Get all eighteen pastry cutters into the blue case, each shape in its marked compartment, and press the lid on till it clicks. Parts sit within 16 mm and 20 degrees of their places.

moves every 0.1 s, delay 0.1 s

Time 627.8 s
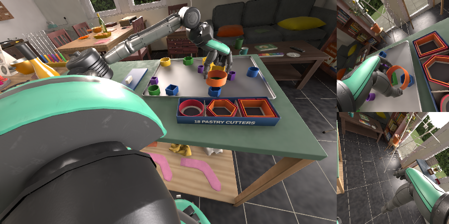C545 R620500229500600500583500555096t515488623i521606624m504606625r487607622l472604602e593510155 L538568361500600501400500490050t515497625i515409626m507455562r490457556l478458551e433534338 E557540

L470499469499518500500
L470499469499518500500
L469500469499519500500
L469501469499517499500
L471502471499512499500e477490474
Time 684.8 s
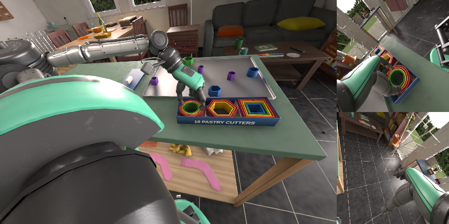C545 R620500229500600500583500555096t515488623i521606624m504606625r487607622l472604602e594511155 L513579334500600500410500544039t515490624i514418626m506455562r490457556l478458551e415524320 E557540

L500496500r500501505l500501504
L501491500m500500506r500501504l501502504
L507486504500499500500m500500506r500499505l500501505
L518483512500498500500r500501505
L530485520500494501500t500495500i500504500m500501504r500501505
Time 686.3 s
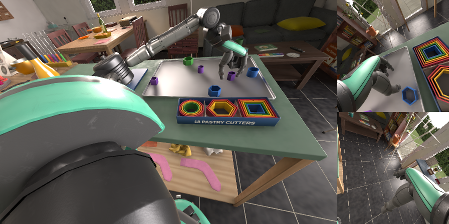C545 R620500229500600500583500555096t515488623i521606624m504606625r487607622l472604602e594511155 L559571366500600499401500484030t515485624i515422625m506457574r490460566l479461559e460547346 E557540

L544500529502481500500
L544501529501481500500
L544502529501481500500
L542505528502484500500
L537508525502489500500
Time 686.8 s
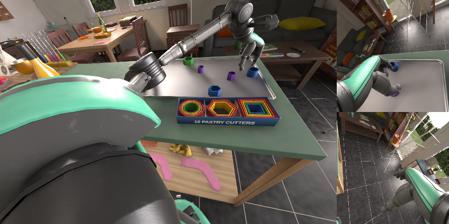C545 R620500230500600500583500555096t515488623i521606624m504606625r487607622l472604602e594511155 L582572382499600498413499451031t515485624i515421625m506457574r490460566l479461560e488548345 E557540

L527511519502494500500
L515511511502497499500
L505508505
L501504502
L500501501
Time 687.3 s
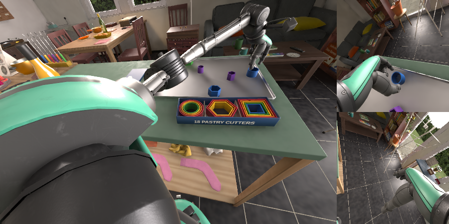C545 R620500229500600500583500555096t515488623i521606624m504606625r487607622l472604602e594511155 L592577389500600500417500444031t515485624i515421625m506457574r490460566l479461560e497548341 E557540

hold
hold
hold
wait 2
L500501502
L500503503
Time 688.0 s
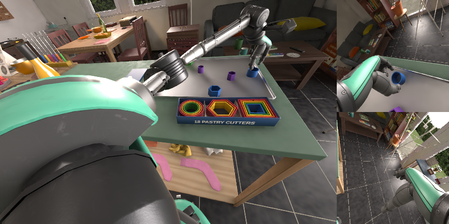C545 R620500229500600500583500555096t515488623i521606624m504606625r487607622l472604602e594511155 L592577389500600500417500444031t515485624i515421625m506457574r490460566l479461560e497548341 E557540

L500507502
L500510501t500497500i500503500e498501501
L500510500t500495500i500505500
L500507501i500505500
L500504500t500496500i500505500
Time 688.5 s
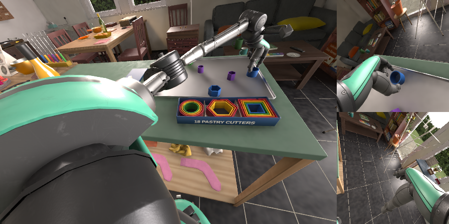C545 R620500229500600500583500555096t515488623i521606624m504606625r487607622l472604602e593511155 L592581390500600500417500444027t515482624i515425625m506457574r490460566l479461560e497549341 E557540

Lt500499500i500502500
Lt500495499i501506499m500500499r500500499l500500499
Lt500492499i501508498m500500497r500500497l501500497
L499500500
L499495500t500491499i500508499m500500497r500500497
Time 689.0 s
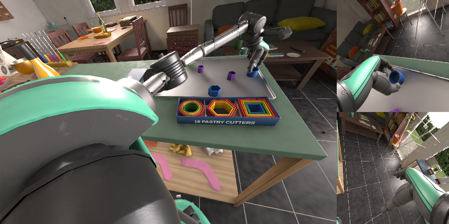C545 R620500229500600500583500555096t515488623i521606624m504606625r487607622l472604602e594511155 L592582390500600500417500444024t515481624i515427625m506456572r490460564l479461558e497549342 E557540

L499488500m500500497r500500497l501500497
L499477498m500500497
L495469495500501500500t501492499m500500497r500500497
L480473486500504500500m500500497r499500497l500500498
L465482477500508500500
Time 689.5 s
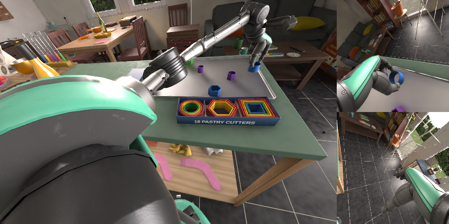C545 R620500229500600500583500555096t515488623i521606624m504606625r487607622l472604602e593511155 L590572388500600500416500445024t515481624i515426625m506456568r491460560l480461554e493546343 E557540

L457492473500512500500m500500497r500499497l500499498
L456497472499516500500e448502508
L457499472499518501500
L458499472499519501500t500492499m500499498r499499499l500499499
L459500471499519500500
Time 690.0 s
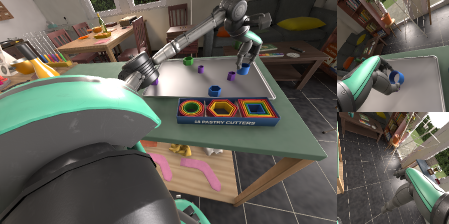C545 R620500230500600500583500555096t515488623i521606624m504606625r487607622l472604602e594511155 L568568374500600502405500468024t515481624i515427625m506456565r491459557l479460552e466548347 E557540

L459500472498518500500
L458500472498518500500m500499499r500499499l500499499
L458500472499519500500
L458499472499519500500
L459499472499519500500
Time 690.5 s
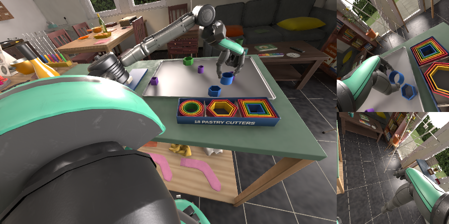C545 R620500230500600500583500555096t515488623i521606624m504606625r487607622l472604602e594511155 L547569358500600501400500502025t515481624i515427625m506455563r490458556l478458551e442540342 E557540

L459500472499519500500
L458500472499518500500e463474477
L458500472499518500500e465477474
L458500472499517500500
L462502474499513501500
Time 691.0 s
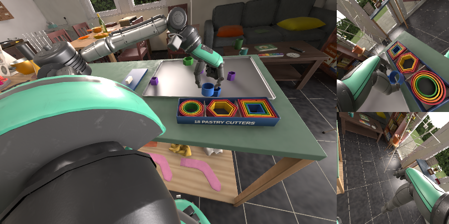C545 R620500229500600500583500555096t515488623i521606624m504606625r487607622l472604602e594511155 L525569343500600501406500534025t515481624i515427625m506455562r490458556l478458551e422527329 E557540

L468503478499508500500
L479504485499505500500
L488504492
L495504497
hold
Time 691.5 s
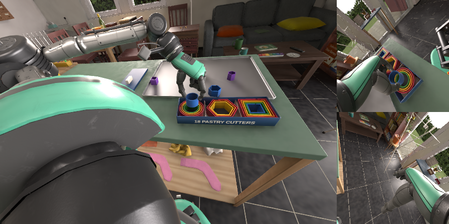C545 R620500229500600500583500555096t515488623i521606624m504606625r487607622l472604602e594511155 L512570335500600501410500544025t515481624i515427625m506455562r490458556l478458551e414522320 E557540

hold
hold
hold
L499500500
hold
hold
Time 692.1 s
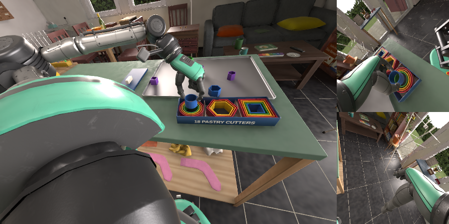C545 R620500229500600500583500555096t515488623i521606624m504606625r487607622l472604602e594511155 L512571334500600500410500544025t515481624i515427625m506455562r490458556l478458551e414522320 E557540

hold
L500501499
L500504498
L499508498
L499510499
L500512500
L500512500t500494499i501506499r500499500
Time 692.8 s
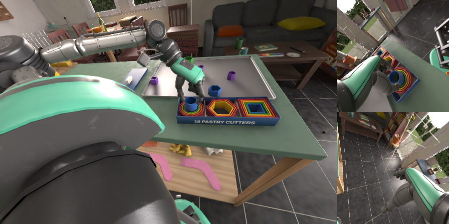C545 R620500229500600500583500555096t515488623i521606624m504606625r487607622l472604602e594511155 L512575334500600500410500544025t515481624i515427625m506455562r490458556l478458551e414522320 E557540

L500510500t500498500i500502500
L500507500t500501500i500499500r500501500
L500504500t500501500i500499500r500501500
Lt500502500i500498500
Lt500502500i500498500
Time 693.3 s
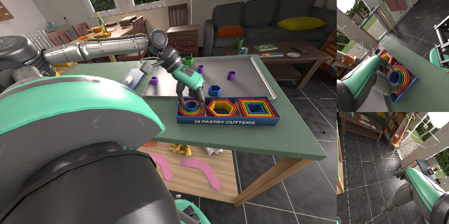C545 R620500229500600500583500555096t515488623i521606624m504606625r487607622l472604602e594511155 L512579334500600500410500545027t515482624i514425625m506455562r490458556l478458551e415522320 E557540

Lt500503500i500497500
Lt500502500m500501503r500501502l500501502
Lt500501500m500502507r500501504l500502505
L500497500m500502507l500501504
L500492500m500501507r500501506l500501503
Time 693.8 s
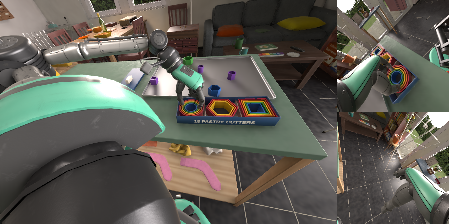C545 R620500229500600500583500555096t515488623i521606624m504606625r487607622l472604602e594511155 L512579334500600500410500544031t515485624i514422625m506456567r490459559l478460554e415522320 E557540

L500486507500499500500m500500505l501502503
L501482519500498500500m500500504r500500504l501502503
L503484530500494500500t500505500i500495500r500500502
L504490538500488500500t500506500i500494500r500500502l500500502
L503496539500483500500
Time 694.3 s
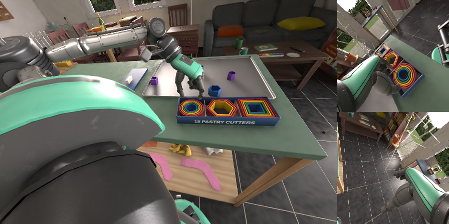C545 R620500229500600500583500555096t515488623i521606624m504606625r487607622l472604602e594511155 L513571343500600500408500538033t515487624i514420625m506457574r490460565l479462558e417523323 E557540

L503498535500482500500
L503499531500482500500l500499501
L503500530500481500500
L503500530501481500500
L503501530501482501500
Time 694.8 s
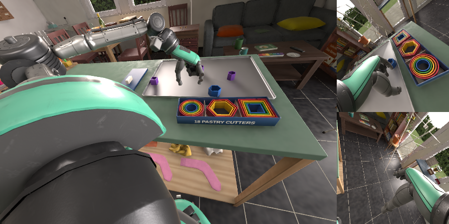C545 R620500229500600500583500555096t515488623i521606624m504606625r487607622l472604602e594511155 L514571361500600499400500506039t515491624i514416625m506457574r490460566l478461560e419523325 E557540

L502500530501482500500
L502500530500481500500
L503500530500481500500
L503500530501482500500
L503500530501482500500
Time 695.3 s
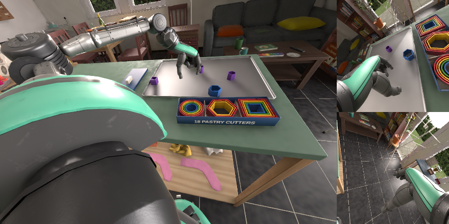C545 R620500229500600500583500555096t515488623i521606624m504606625r487607622l472604602e594511155 L516571378500600499404500472039t515491624i514416625m506457574r490460566l478461560e423524329 E557540

L502500530501482500500
L502500530500482500500
L503500530500481501500
L503500529501481501500
L503500529501482500500
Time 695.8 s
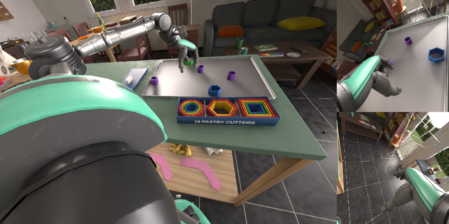C545 R620500229500600500583500555096t515488623i521606624m504606625r487607622l472604602e594511155 L517571394500600499419499441039t515491624i514416625m506457574r490460566l478461560e429529334 E557540

L502500530500482500500
L502501530500482501500
L503501530501482501500
L504500529501482501500
L504500529501482501500
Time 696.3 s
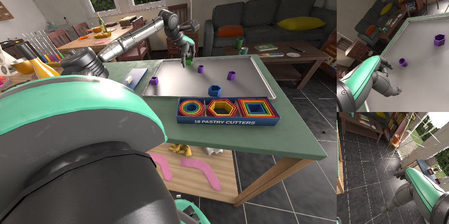C545 R620500229500600500583500555096t515488623i521606624m504606625r487607622l472604602e594511155 L518571410500600500443500418039t515491624i514416625m506457574r490460566l478461560e440541341 E557540

L504499529501482500500
L504499530501482500500
L504500530501482501500
L504501531500482501500
L504501535501482501500
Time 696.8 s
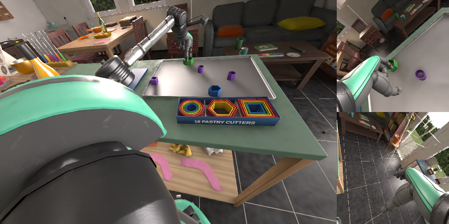C545 R620500229500600500583500555096t515488623i521606624m504606625r487607622l472604602e594511155 L520571427500600500474500404039t515491624i514416625m506457574r490460566l478461560e459549346 E557540

L505504537501485501500
L505508536501489501500
L504509527501494501500
L502509515
L500506507
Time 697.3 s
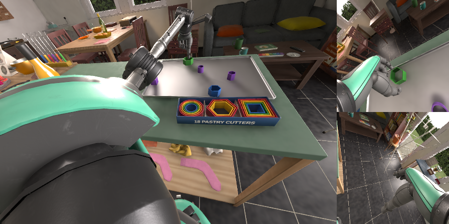C545 R620500229500600500583500555096t515488623i521606624m504606625r487607622l472604602e593511155 L521575443500600499495499400039t515491624i514416625m506457574r490460566l478461560e480544346 E557540

L500503503
hold
L500500500501500500500
hold
hold
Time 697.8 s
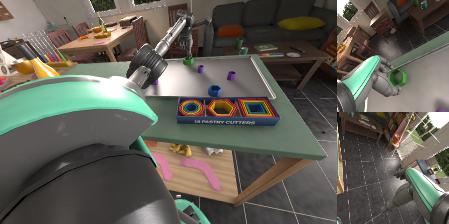C545 R620500229500600500583500555096t515488623i521606624m504606625r487607622l472604602e593511155 L521577444500600500495500400039t515491624i514416625m506457574r490460566l478461560e481544346 E557540

hold
hold
L498500502
L497502504500501500500
L498506503
L499509501t500497500i501503500
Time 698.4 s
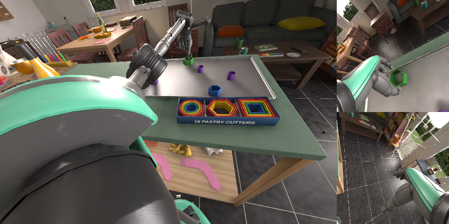C545 R620500229500600500583500555096t515488623i521606624m504606625r487607622l472604602e594511155 L521577446500600500494500400039t515491624i514416625m506457574r490460566l478461560e481544346 E557540

L500509500t500495500i501505500
L500507499t500495500
L500504499t500496500i500504500
Lt500499500
Lt500494500i500507500m500500498r500499498l501500498
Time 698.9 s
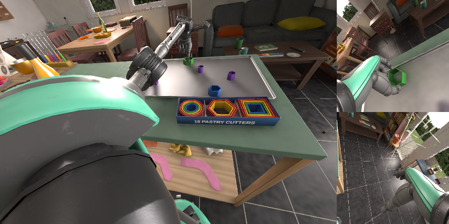C545 R620500229500600500583500555096t515488623i521606624m504606625r487607622l472604602e594511155 L521581446500600500494500400034t515487624i515420625m506457574r490460566l478461560e481546346 E557540

Lt501492499i501509499m500500497r500500497
L500500500i501508499m500500497l501500497
L500495500t501490499i501509499m500500497r500500497
L500487499m500500497r500500497l501500497
L501476496m500500497
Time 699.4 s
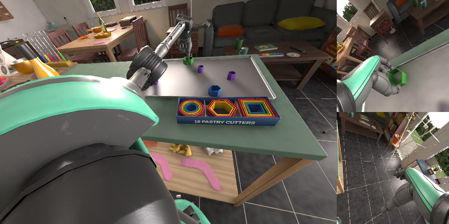C545 R620500229500600500583500555096t515488623i521606624m504606625r487607622l472604602e594511155 L521579445500600500494500400033t515487624i515421625m506457570r491460562l479461556e481545346 E557540

L501469490500501500500m500500497r500500497l500500498
L503475477500505500500m500500497l500500498
L504486464500510500500e457513501
L504495461499514500500m500500497r499499498l500499498
L504498464499517499500
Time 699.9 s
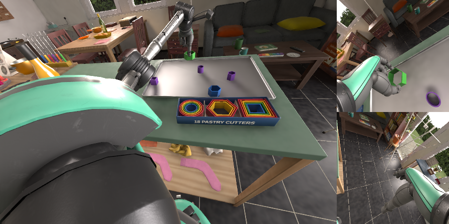C545 R620500230500600500583500555096t515488623i521606624m504606625r487607622l472604602e594511155 L523569432499600501481501402033t515487624i515421625m506457565r491460559l479461553e466548347 E557540

L505500467499519499500
L504500469499520500500m500499499r500499499l500499499
L504500470499520500500
L504500470499520499500
L504499470499520499500m500499499r500499499l500499499
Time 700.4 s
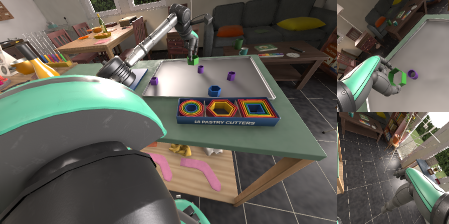C545 R620501230500600500583500555096t515488623i521606624m504606625r487607622l472604602e594511155 L526569415499600501448501414033t515487624i515421625m506456563r490459557l478459552e450547344 E557540

L504499470499519499500
L504499470499519499500
L504500470499520499500
L504499471499520499500
L504499471499519499500
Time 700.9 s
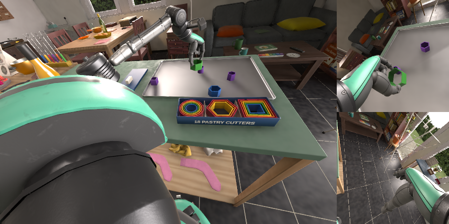C545 R620500230500600500583500555096t515488623i521606624m504606625r487607622l472604602e594511155 L528569399500600501422500438034t515487624i515421625m506455562r490458556l478458551e440541341 E557540

L504499471500519499500
L504499470500520500500
L505499470499520500500
L505500470499519499500
L504500471499519499500
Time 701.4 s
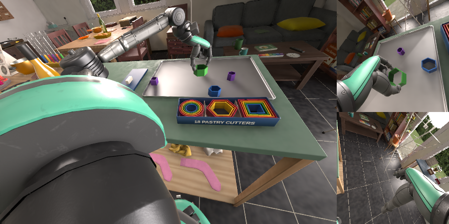C545 R620500230500600500583500555096t515488623i521606624m504606625r487607622l472604602e594511155 L531569383500600501405500469034t515487624i515421625m506455562r490458556l478458551e435535339 E557540

L504499471500519500500
L504499471500519500500
L504499470499519499500
L504499470499519499500
L505499470500519500500
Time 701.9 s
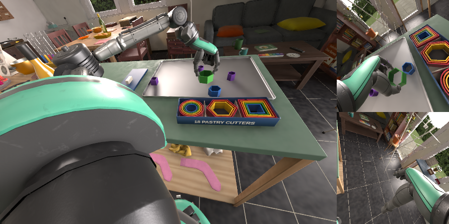C545 R620500230500600500583500555096t515488623i521606624m504606625r487607622l472604602e594511155 L533569367500600500400500504034t515487624i515421625m506455562r490458556l478458551e434534338 E557540

L505499471500519500500
L504499471499520500500
L504499470499520500500
L505500470500519500500
L505500469500519500500
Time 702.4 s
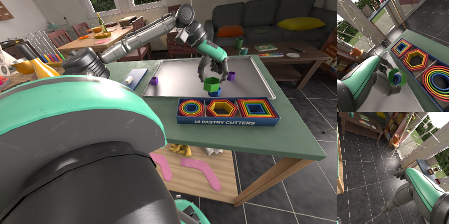C545 R620500230500600500583500555096t515488623i521606624m504606625r487607622l472604602e594511155 L536569352500600501408499539034t515487624i515421625m506455562r490458556l478458551e437539340 E557540

L505500467499519500500e510510505
L505501464499516500500e510508504
L506502462500513500500
L504504468500508500500
L503504479499504500500
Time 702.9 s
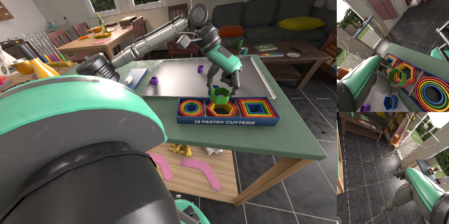C545 R620500229500600500583500555096t515488623i521606624m504606625r487607622l472604602e593511155 L538570333500600501422499562034t515487624i515421625m506455562r490458556l478458551e442543342 E557540

L501504490499501500500
hold
L500501499
hold
hold
hold
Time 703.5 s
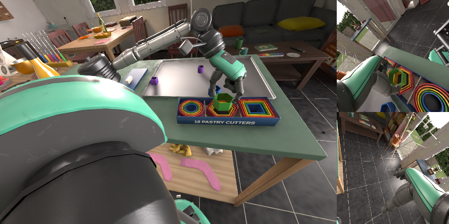C545 R620500229500600500583500555096t515488623i521606624m504606625r487607622l472604602e594511155 L539571331500600500422500563034t515487624i515421625m506455562r490458556l478458551e442544342 E557540

hold
L500501499
L500504498
L500507498
L500510499
L499512500
L500511500t500493500i500507500r500499500
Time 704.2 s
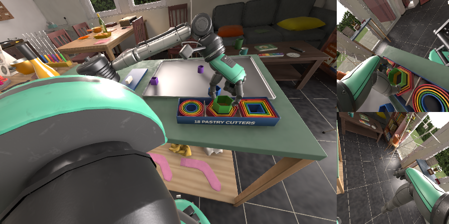C545 R620500229500600500583500555096t515488623i521606624m504606625r487607622l472604602e594511155 L539575330500600500422500563034t515487624i515421625m506455562r490458556l478458551e441543342 E557540

L500509500t500498500i500502500
L500507500t500501500i500499500r500501500
Lt500501500r500501500
Lt500502500i500498500
L500500499t500502500i500498500
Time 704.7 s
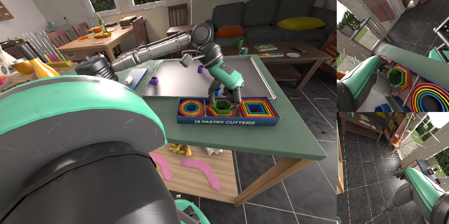C545 R620500229500600500583500555096t515488623i521606624m504606625r487607622l472604602e594511155 L539578330500600500422500563036t515488624i515419625m506455562r490458556l478458551e441543341 E557540

Lt500503500i500497500
Lt500502500m500501503r500501502l500501501
Lt500501500m500501507r500503503l501503503
L500497500m500502508r500501506l500501504
L500492500m500501507l500501503
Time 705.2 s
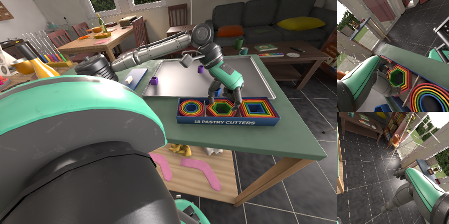C545 R620500229500600500583500555096t515488623i521606624m504606625r487607622l472604602e594511155 L539578330500600500422500563039t515491624i515416625m506456567r490460559l478460553e441543341 E557540

L500488504500498500500m500500505r500500504l500499504
L500485511500494500500l501501504
L500486517500490500500t500495500i500505500m500499502r500500504l501501504
L501490518500486500500
L501495517500483500500m500500501
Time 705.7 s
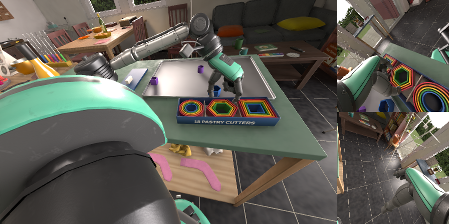C545 R620500229500600500583500555096t515488623i521606624m504606625r487607622l472604602e594511155 L539572335500600500416500554036t515489624i515419626m506456574r491460565l479461559e440541341 E557540

L501497517500482500500i500502500
L500499517501481500500t500494499i500507499m500500498r500500498l500500499
L500499516501481500500t500501500i500501500m499500500r499500500l500500501
L501500516500482500500t501500500i500499500m500500501
L501500516500482500500t500502500m500500501r500500501l500500501
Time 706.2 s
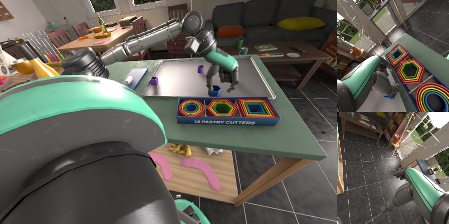C545 R620500229500600500583500555096t515488623i521606624m504606625r487607622l472604602e594511155 L539571344500600500403500523029t515484624i515424625m506456573r490460565l479461559e435536339 E557540

L501501517500482500500i500498500
L500501517500482500500
L500501517500482500500
L501502516501482501500
L501504516501483501500
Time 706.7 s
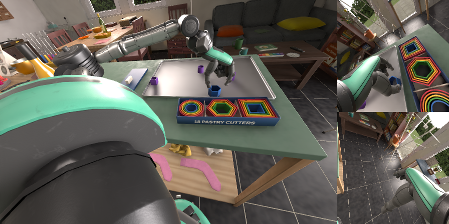C545 R620500229500600500583500555096t515488623i521606624m504606625r487607622l472604602e594511155 L540572353500600500400500490032t515485624i515421625m506456574r490460566l479461560e434534338 E557540

L501508517500485500500
L500510515500489500500
L500511509
L500508504
L500504501
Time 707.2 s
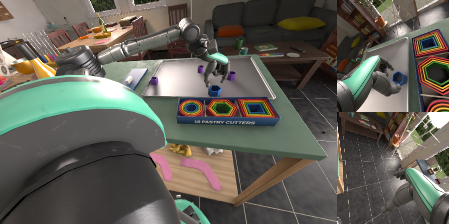C545 R620500229500600500583500555096t515488623i521606624m504606625r487607622l472604602e594511155 L540576360500600500404500471032t515485624i515421625m506456574r490460566l479461560e434535338 E557540

L500501501
L500501500
hold
hold
hold
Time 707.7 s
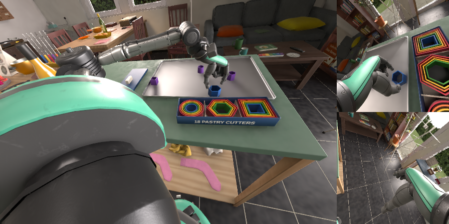C545 R620500229500600500583500555096t515488623i521606624m504606625r487607622l472604602e594511155 L540577360500600500404500471032t515485624i515421625m506456574r490460566l479461560e434535338 E557540

L500499500
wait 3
L500506499
L501512499t500497500i500503500
L501512499t500495500i500505500
L500508500
L500504500t500496500i500505500
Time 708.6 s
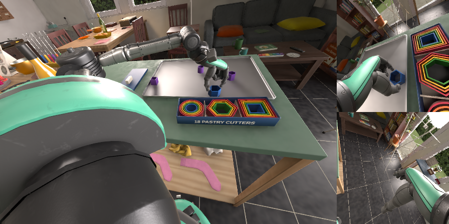C545 R620500229500600500583500555096t515488623i521606624m504606625r487607622l472604602e594511155 L540581360500600500404500472027t515483624i515425625m506456574r490460566l479461560e434535338 E557540

Lt500500501i500501500
Lt500496500i500505499m500500499r500500499l500500499
Lt501492499i501508499m500500497r500500497l501500497
hold
L500495500t501491499i501509499m500500497r500500497
L499487499t500491499m500500497r500500497l501500497
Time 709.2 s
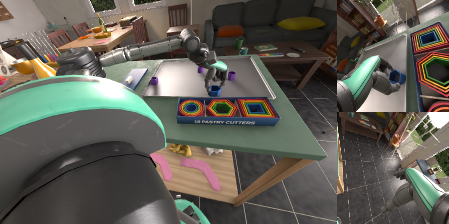C545 R620500229500600500583500555096t515488623i521606624m504606625r487607622l472604602e594511155 L540582360500600500404500471025t515481624i515427625m506456571r490460564l479461557e434536339 E557540

L500476497500501500500m500500497r500500497
L500469493500503500500m500500497r500500497
L499474487500509500500m500500497r500500497l500500498
L498485482500515500500
L498493481500518499500m500500497r500499497l500499498
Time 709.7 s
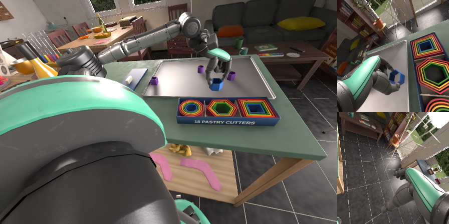C545 R620500229500600500583500555096t515488623i521606624m504606625r487607622l472604602e594511155 L540570356500600500402500480024t515481624i515427625m506456567r491460559l479461554e435535339 E557540

L499496481500519499500
L499498482500519500500
L499499483500519500500m500499498r499499499l500499499
L499499483499519500500
L499499483499519500500
